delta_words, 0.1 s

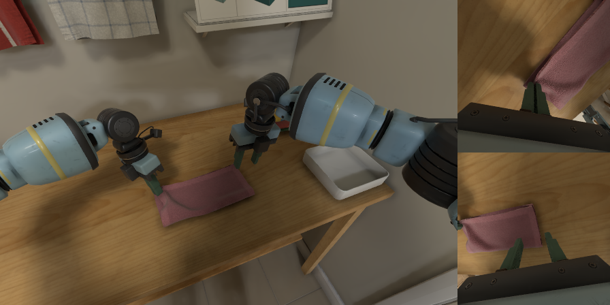R 47 433 400, -16 99 1, 89 14 43, 45. L -199 496 350, 23 96 -16, 77 -28 -57, 3. Base. Head 0 45. Camera 522, 0 71 71, 100 0 0

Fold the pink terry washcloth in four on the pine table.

R right 0 L left 1 tipaway 0 close 1 B500500500
